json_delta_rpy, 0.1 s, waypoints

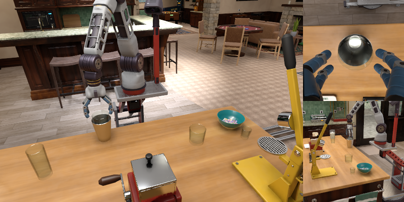R 545 -246 174, 0 -2 -100, 0 100 -2, 94, tips 19 -55 146, 18 55 147, -18 55 147, -18 -55 147. Base. Camera 1404 -209 673, -85 24 -48, 28 96 -2

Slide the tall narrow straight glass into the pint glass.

{"arm": {"position": {"x": 13.7, "y": -10.5, "z": 19.0}, "rotation": {"roll": 0.9, "pitch": 0.2, "yaw": -0.1}, "grip": 0.70, "thumb": {"thumb_x": 0.0, "thumb_y": 6.0, "thumb_z": 0.0}, "index": {"index_x": 0.0, "index_y": -3.0, "index_z": 0.0}, "middle": {"middle_x": 0.0, "middle_y": -3.0, "middle_z": 0.0}, "ring": {"ring_x": 0.0, "ring_y": 3.0, "ring_z": 0.0}}, "base": {"forward": 0.0, "left": 0.5, "turn_left": 0.0}}
